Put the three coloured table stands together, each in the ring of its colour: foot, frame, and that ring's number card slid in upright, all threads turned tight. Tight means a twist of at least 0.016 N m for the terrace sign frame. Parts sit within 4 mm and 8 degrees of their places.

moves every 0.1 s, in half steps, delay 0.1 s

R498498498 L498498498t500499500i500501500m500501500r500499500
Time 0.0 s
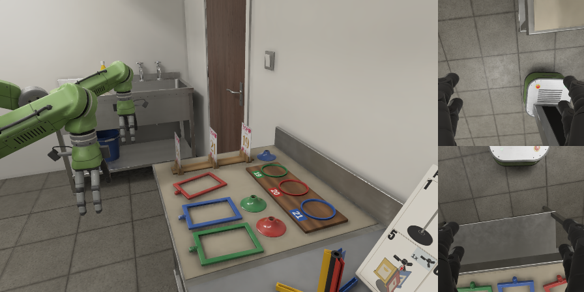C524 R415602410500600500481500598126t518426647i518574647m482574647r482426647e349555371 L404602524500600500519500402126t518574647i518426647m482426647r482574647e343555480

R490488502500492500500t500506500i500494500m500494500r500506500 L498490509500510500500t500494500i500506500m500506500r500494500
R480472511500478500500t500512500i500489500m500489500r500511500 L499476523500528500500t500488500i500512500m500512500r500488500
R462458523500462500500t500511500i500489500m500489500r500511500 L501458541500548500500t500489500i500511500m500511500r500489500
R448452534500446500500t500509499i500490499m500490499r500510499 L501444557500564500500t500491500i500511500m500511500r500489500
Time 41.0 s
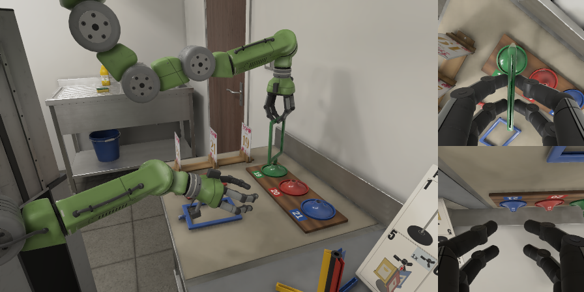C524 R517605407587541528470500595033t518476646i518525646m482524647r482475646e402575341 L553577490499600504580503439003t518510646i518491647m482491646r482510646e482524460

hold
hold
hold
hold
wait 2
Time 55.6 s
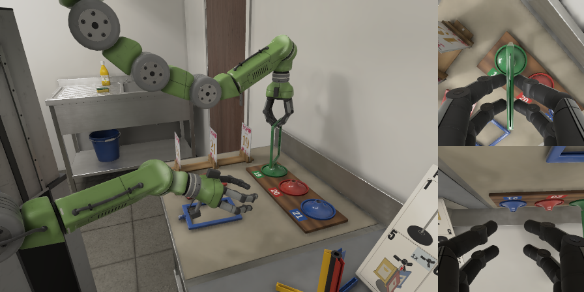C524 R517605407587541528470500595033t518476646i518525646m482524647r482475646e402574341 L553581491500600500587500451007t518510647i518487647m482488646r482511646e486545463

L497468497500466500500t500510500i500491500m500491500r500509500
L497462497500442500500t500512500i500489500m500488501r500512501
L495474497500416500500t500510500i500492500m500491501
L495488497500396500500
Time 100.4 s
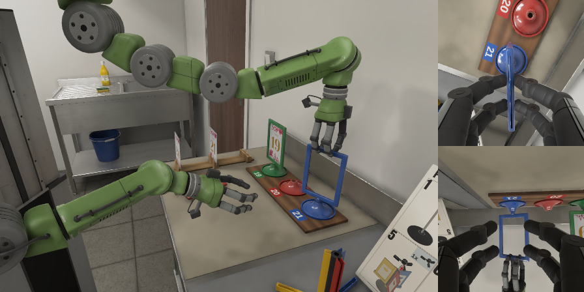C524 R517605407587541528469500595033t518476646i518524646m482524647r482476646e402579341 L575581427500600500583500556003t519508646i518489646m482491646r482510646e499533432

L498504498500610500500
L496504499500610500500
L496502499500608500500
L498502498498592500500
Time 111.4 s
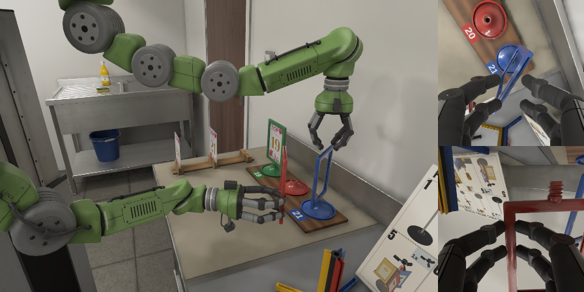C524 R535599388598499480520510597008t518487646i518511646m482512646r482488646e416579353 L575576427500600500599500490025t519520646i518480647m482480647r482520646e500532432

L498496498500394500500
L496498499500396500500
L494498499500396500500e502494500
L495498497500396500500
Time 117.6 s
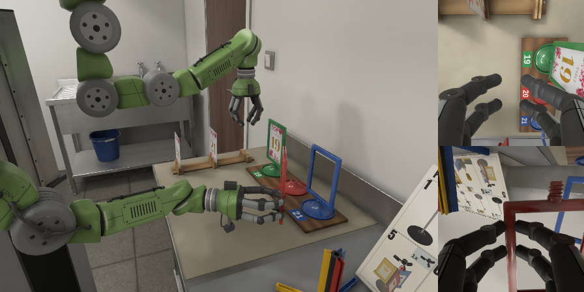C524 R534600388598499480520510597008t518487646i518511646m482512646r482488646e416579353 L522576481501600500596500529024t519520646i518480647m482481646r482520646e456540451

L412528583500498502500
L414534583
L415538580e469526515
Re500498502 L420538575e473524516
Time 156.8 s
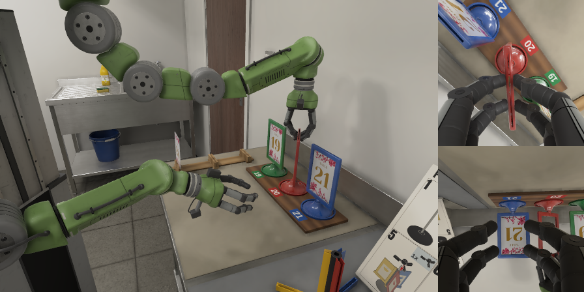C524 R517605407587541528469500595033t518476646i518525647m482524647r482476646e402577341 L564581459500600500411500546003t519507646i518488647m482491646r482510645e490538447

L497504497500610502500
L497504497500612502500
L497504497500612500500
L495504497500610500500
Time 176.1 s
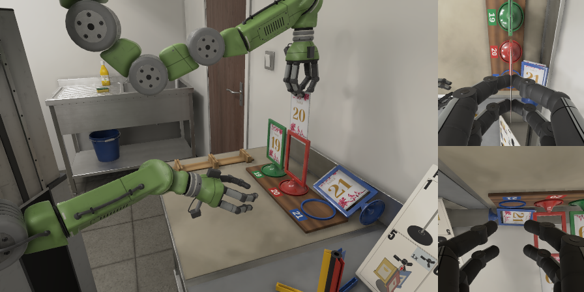C524 R517605407587541528469500595033t518476646i518525647m482524647r482476646e402577341 L563548462503600494595499530000t519505645i518495645m482495646r482506646e490512450

L501528485509500502500
L500538490e504524489
L497548495502500502500e498528492
L495558497e495534495
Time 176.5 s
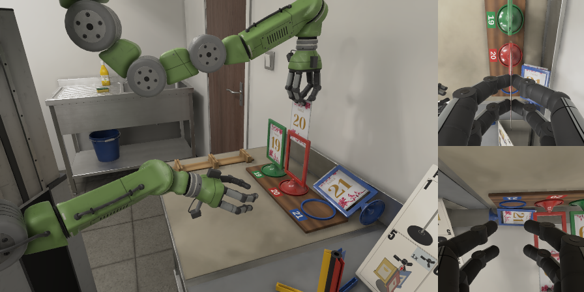C524 R517605407587541528469500595033t518476646i518525647m482524647r482476646e402577341 L564554459501600500595499530000t519505645i518495645m482495646r482506646e491516448

Re502498502 L497564497e493542497
L497564497
L498560498
L496554499
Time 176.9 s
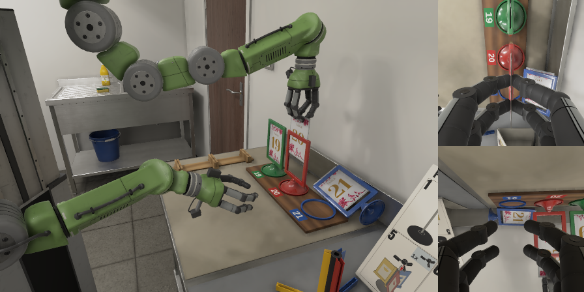C524 R517605407587541528469500595033t518476646i518525647m482524647r482476646e402577341 L564568459501600500595499530000t519505645i518495645m482495646r482506646e489525447

L496538499
L496524499
hold
L496502499
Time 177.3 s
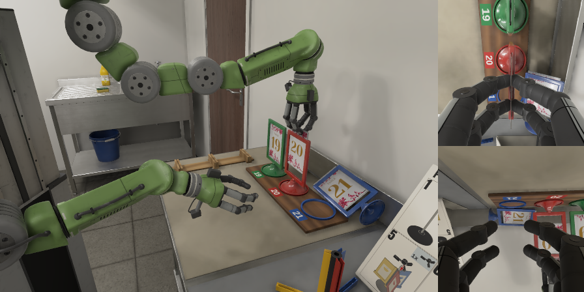C524 R517605407587541528469500595033t518476646i518525647m482524647r482476646e402577341 L564577459501600500595499530000t519505645i518495645m482495646r482506646e488531447

hold
hold
R513484495t500502500i500497500m500497500r500502500 L497496497t500485491i500524485m500525485r500475485
R528470490500502500500t500505500i500495500m500495500r500504500 L497494497t500495497i500509496m500509496r500491496
R538460485500504500500i500495500 L498492498t500501500i500499500m500499500r500501500
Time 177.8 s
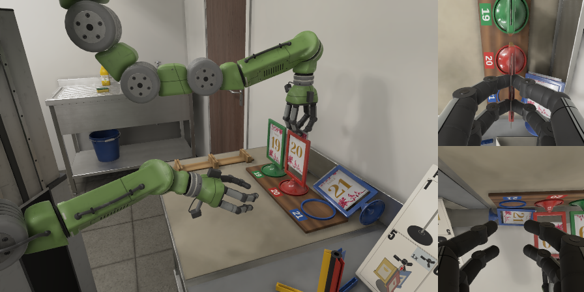C524 R518604407587541528469500595032t518476646i518524647m482524647r482476646e403577341 L564578459501600500595499530000t519505645i518495645m482495646r482506646e488531447

R540458487500504500500t500501500i500498500m500498500r500501500 L498488498m500499500r500501500
R544456486500504500500t500505498i500492497m500492497r500508498 L497470503t500501500i500498500m500499500r500501500
R544456486500504500500t500501500i500499500m500499500r500501500 L490452510502500498500t500502500i500498500m500498500r500501500
R542456485500504500500t500502499i500496499m500496499r500503499 L477446542503500497500t500505500i500495500m500493500r500505500
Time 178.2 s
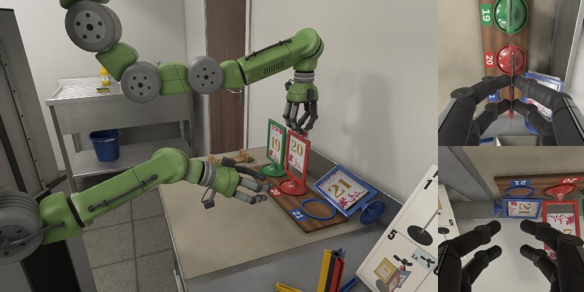C524 R527596404587541526472500596022t518481646i518518646m482518646r482480646e408576345 L564575459501600500595499530000t519508646i518492646m482493646r482508646e489529447

R540454485500504500500t500498501i500503501m500503501r500498501 L460452577503500497500t500511500i500489500m500487499r500512499
R540454487500504500500 L452458599503500495500t500515501i500485501m500484500r500515500
R542456486e523494511 L449462604505500495500e470488541
R542456486500504500500e522498507 L449466604505500497500e470482540
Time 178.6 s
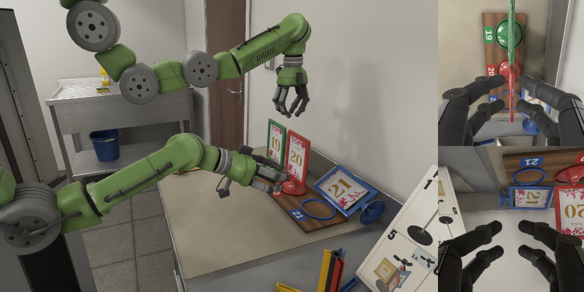C524 R537586401588541523474500597021t518481646i518518646m482518646r482481646e416573348 L557565474504600503595495530021t519519646i518482646m482482646r482518646e484526453

R544456484e523498509 L451466601505500497500i500497500e472480541
R544456484500504500500 L451466601507500496500
R544456484500504500500 L451464601507500496500r500501500
R538458487500504500500 L451464603507500494500
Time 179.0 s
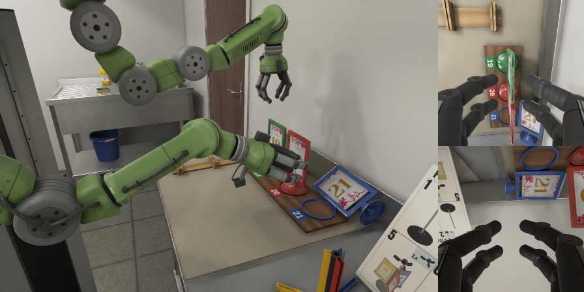C524 R547578398589541521477500597022t518481646i518519646m482519646r482481646e424572351 L547558497507600507595491530033t519525647i518476647m482475646r482524646e477523462

R532464489500504500500 L449466604505500495500
R517478494 L449466604505500495500
L449464602507500496500
R497498497 L450464599507500496500
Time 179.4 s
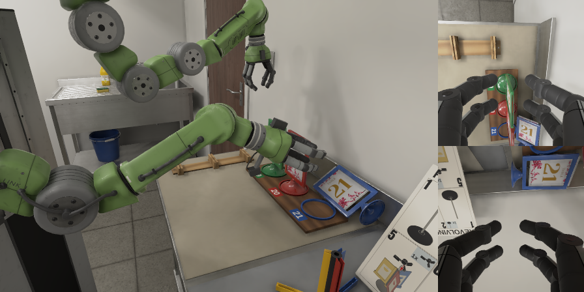C524 R554571396589541519479500598022t518481646i518519646m482519646r482481646e431568353 L538551520511599510595486529034t519525647i518475647m482475646r482525646e473521473

L453466594507500494500
L460472579
L471480556503500497500
L484488528
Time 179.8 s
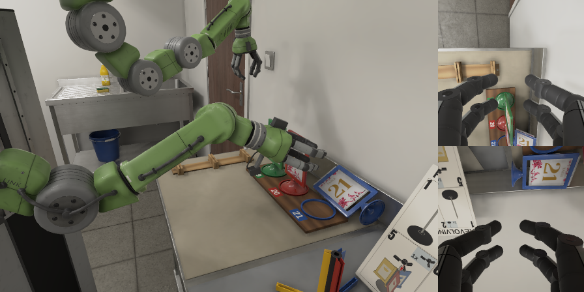C524 R554570396589541519479500598022t518481646i518519646m482519646r482481646e431568353 L529545539514598513594483529034t519525647i518475647m482475646r482525646e470517483

hold
hold
hold
hold
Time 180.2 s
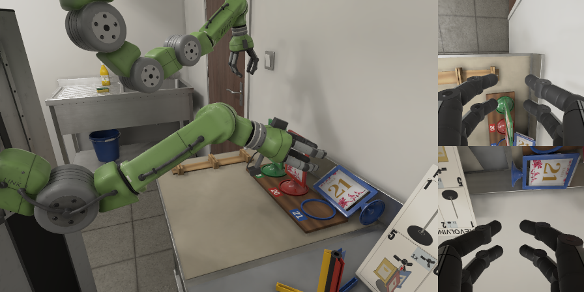C524 R554571396589541519479500598022t518481646i518519646m482519646r482481646e431568353 L527543545515598514594482528034t519525647i518475647m482475646r482525646e470516485

L496498499
R498496498498500498500
R508488492494502493500
R524474480484504485500
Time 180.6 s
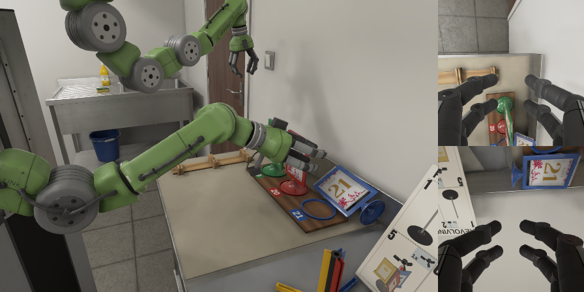C524 R554570396589541519479501598022t518481646i518519646m482519646r482481646e431568353 L527543545515598514594482529034t519525647i518475647m482475646r482525646e470516485

R540458468474504475500
R553438462462506466500
R563416459450506458500
R564396465436504453500
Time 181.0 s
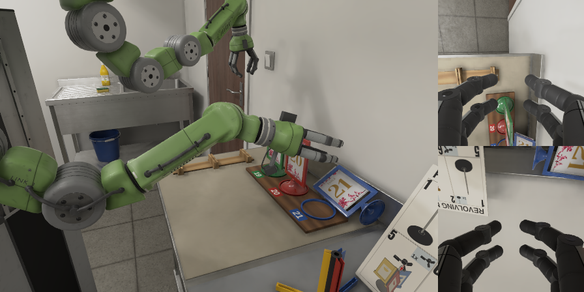C524 R561564391594531512482517597022t518481646i518519646m482519646r482481646e435567354 L527543545515598515594482529034t519525647i518475647m482475646r482525646e470516485

R561382478425502447500
R557374498414500445500
R548378520404494446500
R541392544395490450500
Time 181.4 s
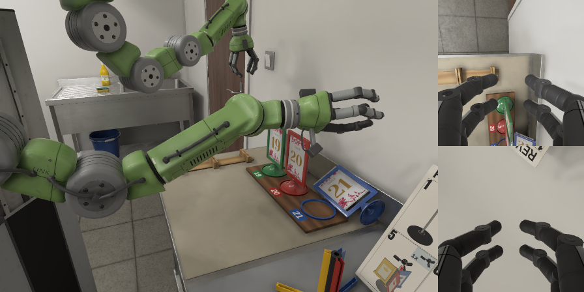C524 R577537385600494502503571570022t518481646i518519646m482519646r482481646e445562357 L527543545515598515594482529034t519525647i518475647m482475646r482525646e469516485

R535416564388486455500
R529448575383482463500
R525486574381480471500e542410497
R521522565383478481500e542434497 Le502502502
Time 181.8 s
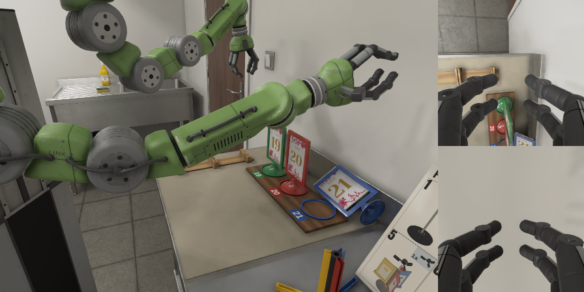C524 R586519399593474527528596498022t518481646i518519646m482519646r482481646e455548358 L527543545515598515594482529034t519525647i518475647m482475646r482525646e469516485

R526558560369478490500
R529588537366478497500e548434495
R518592500393482506500
R509576477414486509500
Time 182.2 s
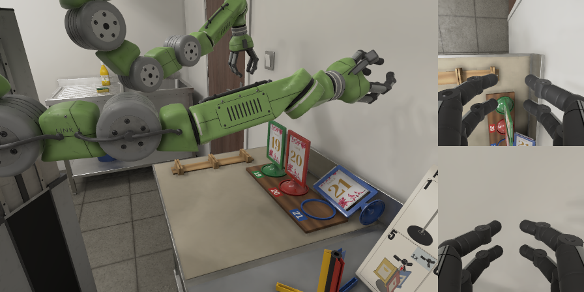C524 R591529411585500553541563434022t518481646i518519646m482519646r482481646e463535357 L527543545515598515594482529034t519525647i518475647m482475646r482525646e469517485

R503564467428490510500
R496550464443492509500
R495536468459494507500
R497518478475498506500
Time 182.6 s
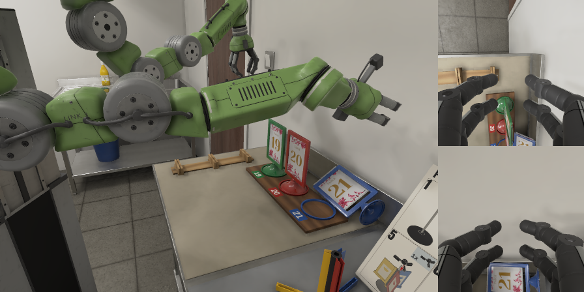C524 R593544406580531551544526414022t518481646i518519646m482519646r482481646e467527355 L527543544515598515594482529034t519525647i518475647m482475646r482525646e469517485

R497508488
R497500497498500500500
R496500499
hold
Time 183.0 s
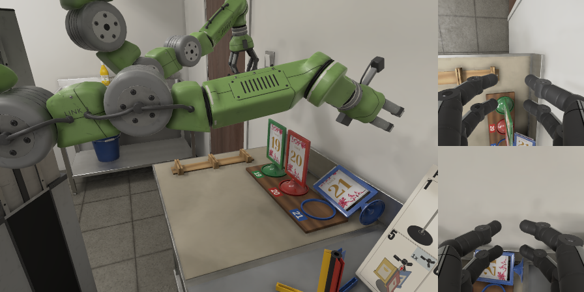C524 R592548402578542547545514412022t518481646i518519646m482519646r482481646e468525355 L527543545515598515594482529034t519525647i518475647m482475646r482525646e469517485

hold
hold
R495496497
R495496497
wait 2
R496498499
R496504499e504506501 L497504497e502508500
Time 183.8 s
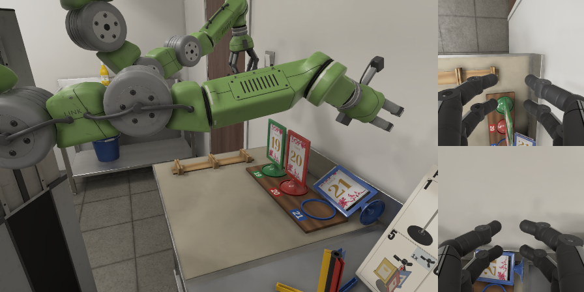C524 R592548402578542547545514412022t518481646i518519646m482519646r482481646e468525355 L527543545515598515594482529034t519525647i518475647m482475646r482525646e469516485

R496512499e504514501 L497514497e502518500
R495522497e504524501 L495522497e502526502
R498528498e504530501 L498530498e502532502
R498540498e504536501 L498538498e502540502
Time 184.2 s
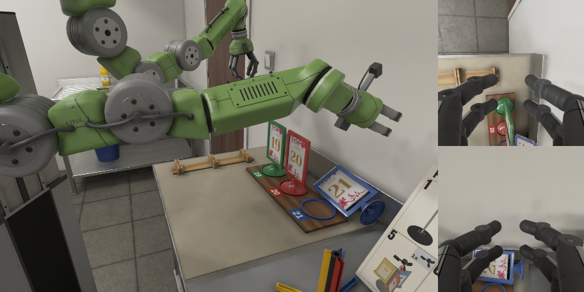C524 R592552402578542547545514412022t518481646i518519646m482519646r482481646e467528355 L527547544515598515594482529034t519525647i518475647m482475646r482525646e469520485

R496546499e504540501 L498546498e502546500
R495548497e502542502 L495546497e502548500
R495544497e504542501 L495544497e502546500
R497538497e504540501 L495540497e502542500
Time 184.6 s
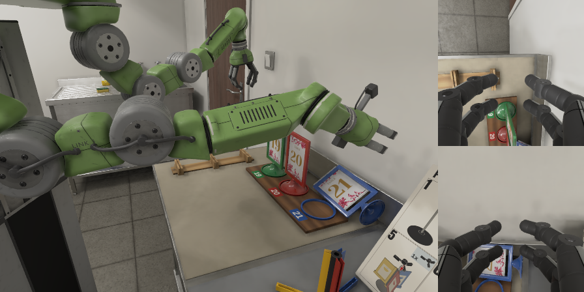C524 R592562402578542547545514412022t518481646i518519646m482519646r482481646e467537355 L527557544515598515594482528034t519525647i518475647m482475646r482525646e469529485

R496536499e504540501 L498538498e502542502
R496538499e504540501 L498538498e504542501
R496542499e504540501 L498540498e502544500
R498538498e504538501 L497538497e502542500
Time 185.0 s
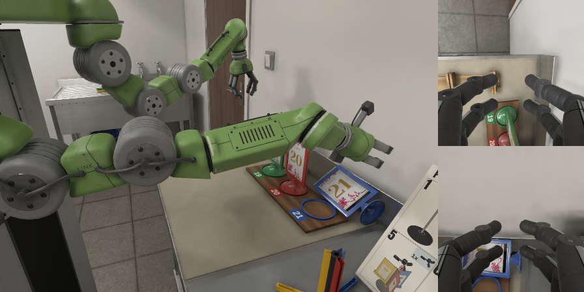C524 R592571402578542547545514412022t518481646i518519646m482519646r482481646e467546355 L527566545515598515594482529034t519525647i518475647m482475646r482525646e469539485

R498538498e504540501 L495540497e502542500
R497538497e504540501 L495538497e502542500
R495540497e504540501 L496540499e502542502
R496538499e504538501 L498538498e502540502
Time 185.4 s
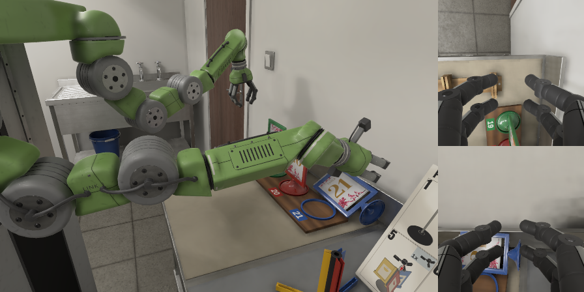C524 R592580402578542547545514412022t518481646i518519646m482519646r482481646e468555355 L527576544515598515594482529034t519525647i518475647m482475646r482525646e469548485

R496538499e504538501 L498536498e502540502
R498534498e504538501 L497534497e502540500
R498538498e504538501 L497538497e502542500
R498536498e504538501 L498538498e502540500
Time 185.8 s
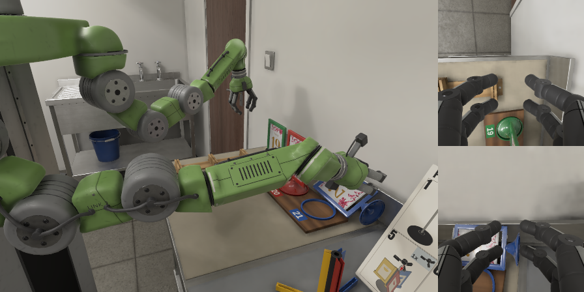C524 R592589402578542547545514412022t518481646i518519646m482519646r482481646e468564355 L527584544515598515594482529034t519525647i518475647m482475646r482525646e469556485

R495540497e502538502 L498538498e502540502
R495536497e502536502 L498536498e502538500
R496534499e504534501 L495534497e502536500
R498532498e504532501 L495532497e502536500
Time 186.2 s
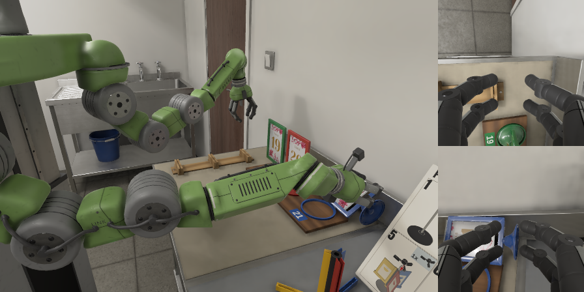C524 R592597402578542547545514412022t518481646i518519646m482519646r482481646e467573355 L527593544515598515594482529034t519525647i518475647m482475646r482525646e469565485

R498532498e504532501 L498532498e502536502
R498532498e504534501 L498530498e502534502
R496534499e504534501 L498532498e502536500
R496534499e502534502 L498534498e502536500
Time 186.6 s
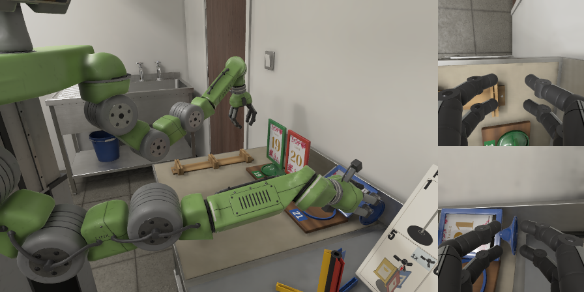C524 R592605402578542547545514412022t518481646i518519646m482519646r482481646e468580355 L527600544515598515594482529034t519525647i518475647m482475646r482525646e469572485

R498530498e504532501 L498532498e502536500
R498530498e504532501 L497530497e502536500
R497530497e502532502 L497530497e502534500
R495526497e504530501 L498524498e504530501
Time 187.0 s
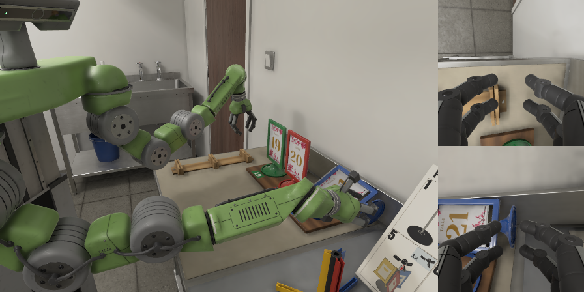C524 R592612402578542547545514412022t518481646i518519646m482519646r482481646e468588355 L527608544515598515594482529034t519525647i518475647m482475646r482525646e469580485

R496516499e504522501 L498514498e505520503
Re505510503 L496504499e502510502
Le500502498
hold
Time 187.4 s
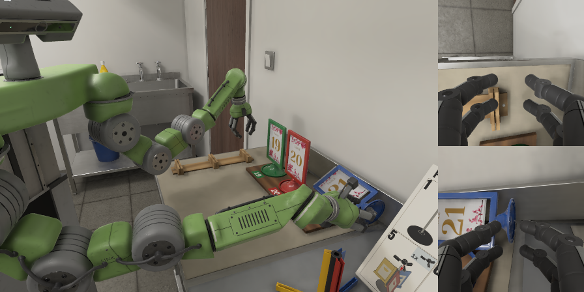C524 R592615402578542547545514412022t518481646i518519646m482519646r482481646e468593355 L527611544515598515594482529034t519525647i518475647m482475646r482525646e470584486

hold
hold
R505506505502500502500
R513512511504498501500
R520516516
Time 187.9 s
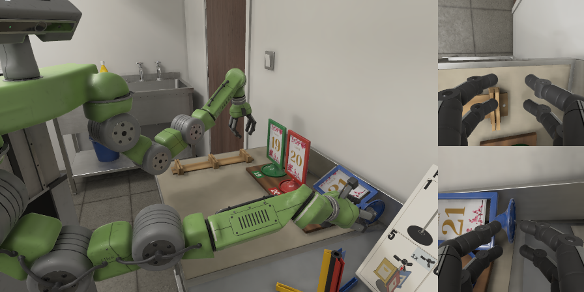C524 R593616403578542547545515412022t518481646i518519646m482519646r482481646e468592355 L527610544515598515594482529034t519525647i518475647m482475646r482525646e470584486

R524514517
R524512517
R521512514
R514508509
